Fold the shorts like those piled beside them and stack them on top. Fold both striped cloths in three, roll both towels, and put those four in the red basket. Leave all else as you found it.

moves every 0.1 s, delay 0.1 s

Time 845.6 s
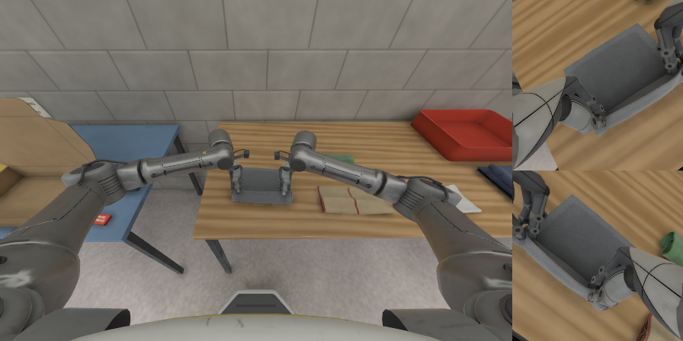C549 R526652352490580441489559580005t515533636i526552635m506556634r489551630e606599308 L480652354509580440489441420000t517459635i526446636m506443635r489450629e397592315 E500549

R501503512493498499500t506545480 L498503512492501501500t505462481i493522489m499510495
R501505511492498500500t506545480 L499505511491502501500t505462481
R502507511491499500500t506545480 L499506510491502501500t505462481
R501508511491499499500t506545480 L499507510491502501500t505463481
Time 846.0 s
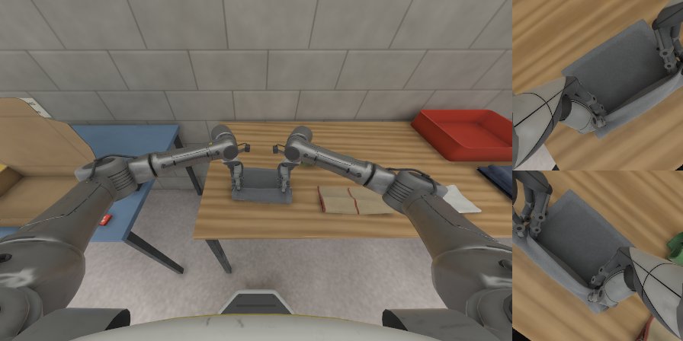C549 R527653356492572431488568573005t515533636i526551635m506556634r489551630e601597312 L480654359508572431488432428000t517459635i526445636m505443635r489450629e403591318 E500549

R501507510492499499500t506545480 L498506510492501500500t505463481
R501504506495499500500t506545480 L498504506495501500500t505463481
R501501501498499500500t506545480 Lt505463481
R501499499t506545480 Lt505463481
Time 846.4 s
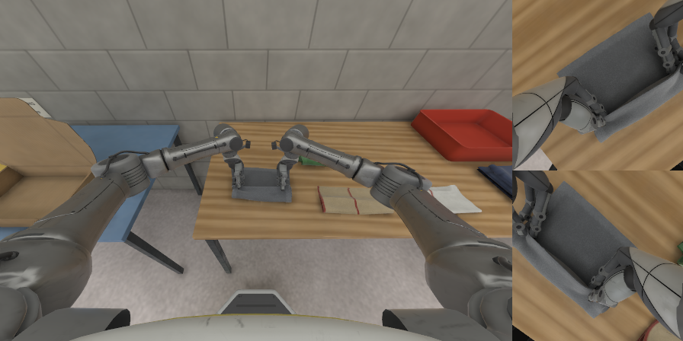C549 R527656360493564423487576564004t515533636i525551635m506556634r489551630e594596316 L480657362507564423487424436000t517459635i527445636m505443635r489450629e410591321 E500549

Rt506545480 Lt505463481
Rt506545480 Lt505463481
R501501503499500500500t506545480 L499499502498500500500t505463481
R501501506497500500500t506545480 L499499503496500500500t505463481
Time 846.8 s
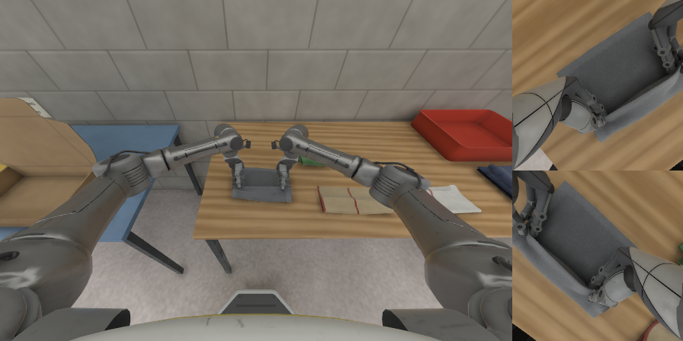C549 R526656360493564423487576564004t515533636i525551635m506556634r489551630e594596316 L480657362506564423487424436000t517459635i527445636m505443635r489450629e411591321 E500549

R501501507496499499500t506545480 L499499504496501501500t505463481
R501501507496499499500t506545480 L499500504496501501500t505463481
R501501507496499500500t506545480 L498499504496501500500t505463481
R502501507497499500500t506545480 L499499504497501500500t505463481
